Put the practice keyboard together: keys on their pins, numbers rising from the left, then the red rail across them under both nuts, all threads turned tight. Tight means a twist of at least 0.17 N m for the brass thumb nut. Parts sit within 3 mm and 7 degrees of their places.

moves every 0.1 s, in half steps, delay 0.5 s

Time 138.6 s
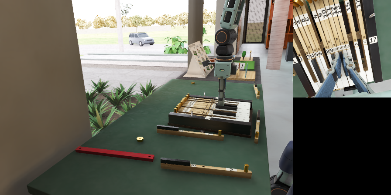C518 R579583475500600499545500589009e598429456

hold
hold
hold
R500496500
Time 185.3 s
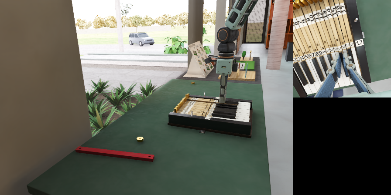C518 R583583483500600500545500589009e612441442

R500500500499500498506
hold
hold
hold
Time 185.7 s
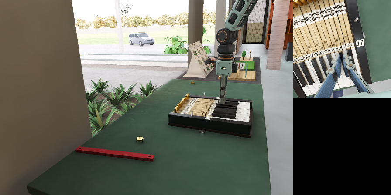C518 R583583483500600500545500589009e612441442

R500492500
R500478500500500500525
R495456495
R487432489
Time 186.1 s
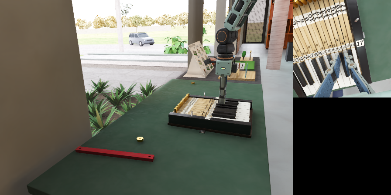C518 R583583483501600500545500589015e612441442

R469424478500498500500
R452432462
R431456447498496501500
R413478435
R406494431500496500500
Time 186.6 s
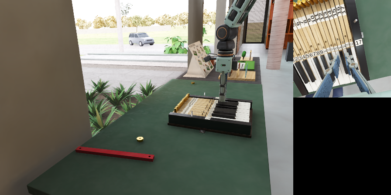C518 R583578483501600500545500589024e613438439

R403500428500494500500
R401504424
R400508425498496501500
R400514427499494502500
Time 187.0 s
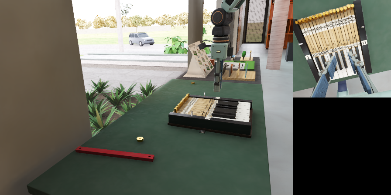C518 R570564473500600500543500590040e610430427

R402520426
R402526426501496502500
R402532426501494502500
R403536428
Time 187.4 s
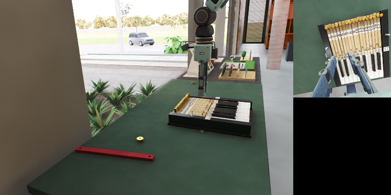C518 R549564457501600500540500592040e598433421

R400540427499496502500
R402542426500494500500
R402542426501494502500
R402538426
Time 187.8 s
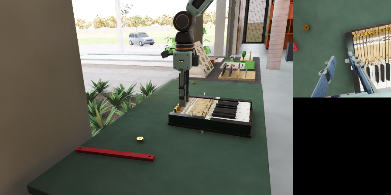C518 R527569441501600500537500593040e584440415

R405534429501496502500
R413528435501494502500
R426522444
R447514461499498502500
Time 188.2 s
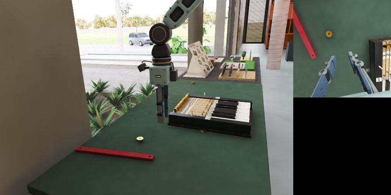C518 R508576428501600500534500594040e573450410

R466508476
R482504488
hold
hold
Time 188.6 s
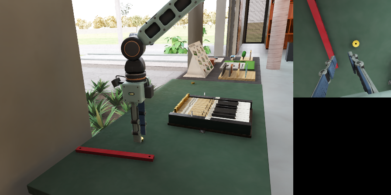C518 R487584412501600500530499595040e561467402

hold
hold
R498502501
R498506501
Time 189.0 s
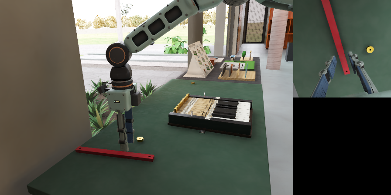C518 R479586406501600500530500596040e557476398

R498512501500498500500
R496520501
R494526502
R496530501
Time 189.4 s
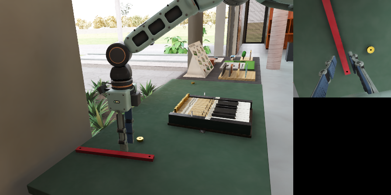C518 R479586406500600500530500596040e557476398

R498530501
R500522500
R500514500
hold
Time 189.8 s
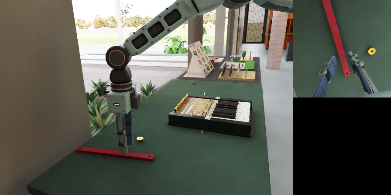C518 R478589406500600500529500596040e556479398

R498502501
R500500500500500500460
R500500500
hold
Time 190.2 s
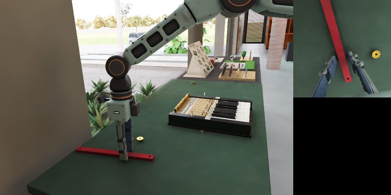C518 R478595406500600500529500596040e555484398

hold
hold
hold
hold
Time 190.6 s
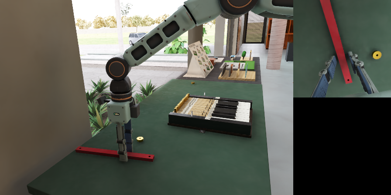C518 R478596406500600500529500596040e555484398

hold
R509488508500496500500
R518470518500490500500
R533444534500484500500
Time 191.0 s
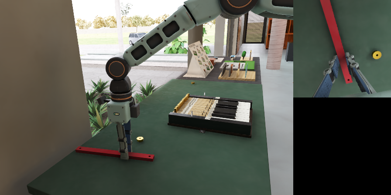C518 R478596406500600500529500596022e555484398

R550424550500476500500e541408542
R567416566500468500500e555400555
R581420579499462498500
R585442586499460498500
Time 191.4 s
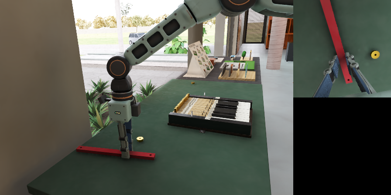C518 R479593408500600500525500597021e556480399

R587466587501460498500
R585488586501460498500
R585496586501458498500
R585500588499458498500
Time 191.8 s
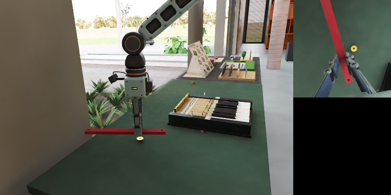C518 R491578419499600500506500600021e564464407

R585500586499460498500
R587500587501460498500
R585500586502460499500
R585500586500460500500
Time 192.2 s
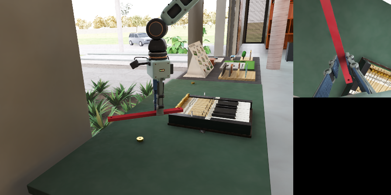C518 R510571438499600500475500597021e578450419

R585500586500460500500
R585500586502460499500
R582500583502460499500
R576500576499462498500
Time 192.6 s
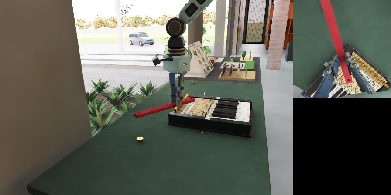C518 R531571459500600500444500583021e594445433

R564500565499468498500
R547502549502478499500
R532506531502486499500
R517514516502492499500
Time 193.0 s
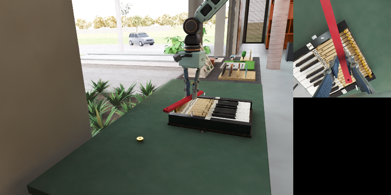C518 R547571475500600500424500564021e604445441

R506518507
hold
hold
R499500498
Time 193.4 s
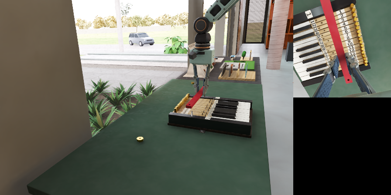C518 R560572488500600500412500547021e615446447

R500500500498500501500
hold
R500500500
hold
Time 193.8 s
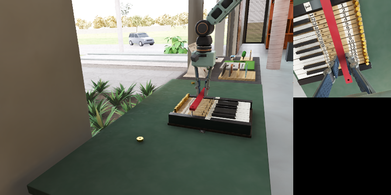C518 R561574489500600501411500545021e616448449

R496504501
R495506504
R497508503498500501500
R499506502
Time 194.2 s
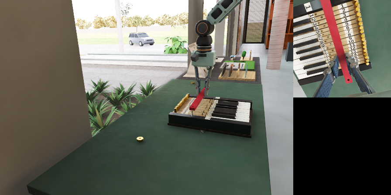C518 R561574489500600500411500545021e616448449

R501506502
R500508500
R500508500
R500508500
R500508500
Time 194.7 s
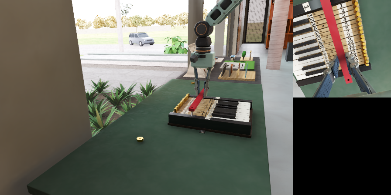C518 R561576490500600499411500545021e615449450

R499510498
R499510498
R502510499
R501510502
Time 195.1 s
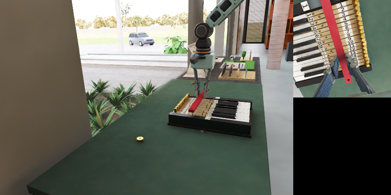C518 R561577490500600499411500545021e615450451

R500510500
R500510500
R500508500
R500506500
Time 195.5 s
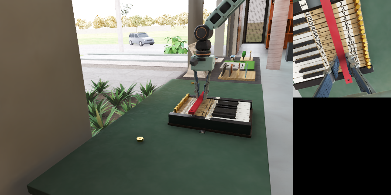C518 R561580490500600499411500545021e614451451

hold
hold
R500500500500500500510
R500500500500500500509
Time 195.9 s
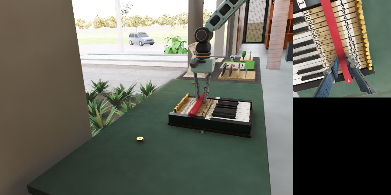C518 R561582490500600499411500545021e614453452

hold
hold
R502498499
R502488499
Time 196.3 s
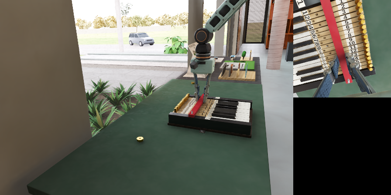C518 R561583490500600499411500545021e614453452

R500474500
R495460497500498500500
R487454491500496500513
R475466478500490500500
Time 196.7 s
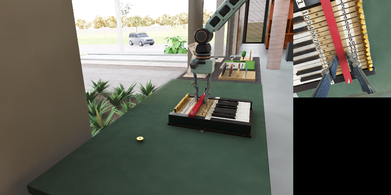C518 R561583490500600499411500545031e614453452

R459482464500482500500
R440496449500476500500
R424500436500470500500
R415500428502466499500e455512488
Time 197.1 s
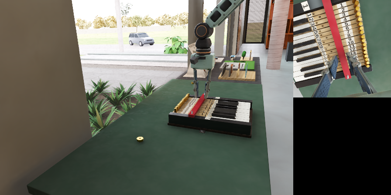C518 R560575489500600499410500544032e615449449

R412500425502464499500e452516486
R410500424500462500500e447518482
R412500425500464500500
R410500424500464500500
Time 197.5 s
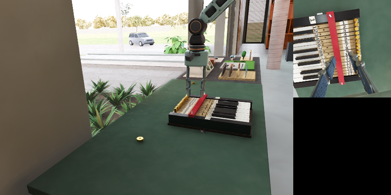C518 R550572480499600499405500530044e611448447

R412502423500462500500
R410502424501462502500
R410504424501464502500
R412518425500464500500
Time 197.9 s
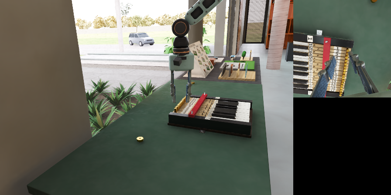C518 R530572464500600500400500503044e600451444

R417536428500466500500
R428550437501470502500
R443556452501476502500
R462544469501484502500
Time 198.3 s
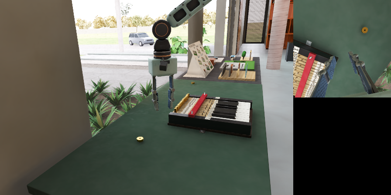C518 R508573445500600500404500471044e584459436

R476528482501492502500
R487512491499496502500
hold
R501500502501500502500
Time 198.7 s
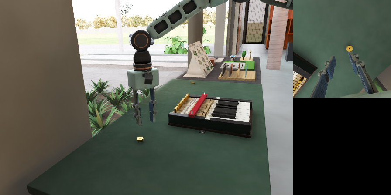C518 R492583432501600500413501450044e570474429

hold
hold
hold
hold
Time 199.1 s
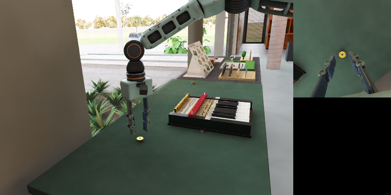C518 R489587429501600500416500446044e567478427

R500504500500498500500
R500508500500494500500
R500514500500490500500
R500516500500488500500
R498520501500488500500
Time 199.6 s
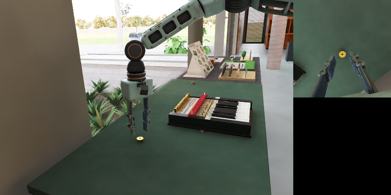C518 R489587429500600500416500446044e568478427

R499520502500492500500
R500520500
R500518500
R500514500
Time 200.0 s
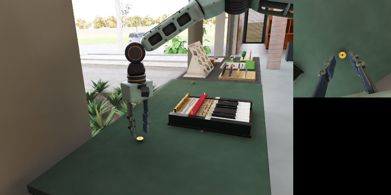C518 R489589429500600500419500442044e568479427

R500510500
hold
R500502500
R500500500500500500460
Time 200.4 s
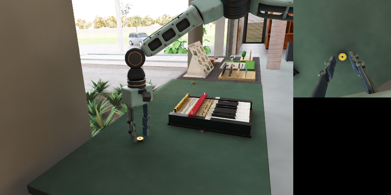C518 R489593429500600500422500438044e567482427

R500500500500500500460
R500500500500500500460
R500500500500500500464
hold
hold
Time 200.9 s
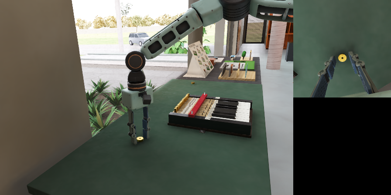C518 R489595429500600500422500438044e566484427

hold
hold
R511486503
R525470507
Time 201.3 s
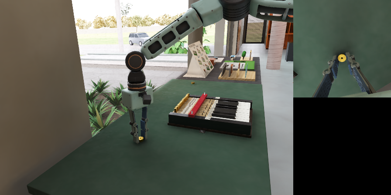C518 R489595429500600500422500438025e566484427

R547442518500502500500
R569422524
R592416532e580402540
R608422536499502498500
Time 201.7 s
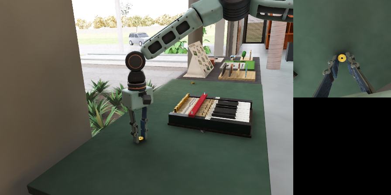C518 R489595429500600500422500438024e566484427

R615444540
R617470539499504496500
R613490539
R604498535499502498500
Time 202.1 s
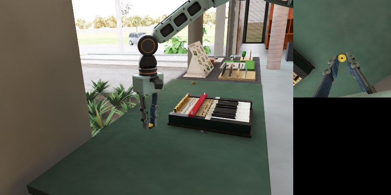C518 R501581433499600501421500439024e575469432

R581502529
R560506520499502498500
R532512512
R514518506
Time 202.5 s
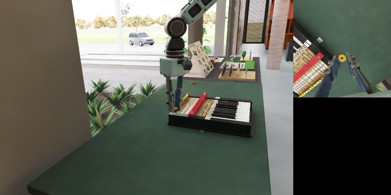C518 R526571442499600501420500440024e595450438

hold
R502504499
hold
hold
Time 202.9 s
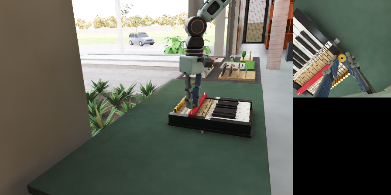C518 R542572447500600500419500441024e607443440

hold
R497500505
R496502507
R496502509
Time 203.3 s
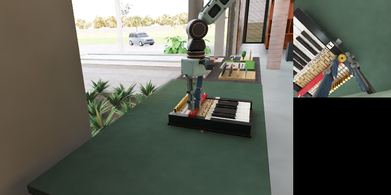C518 R543574448500600500419500441024e607443441

R496502509
R496502509
R498502509
R498502509
R496502507
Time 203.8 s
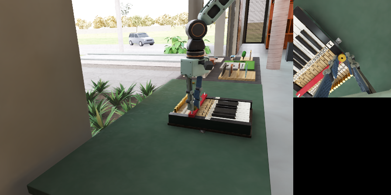C518 R542574449500600500419500441024e607444442

R497504505
R499504502
R500504500
R499504498
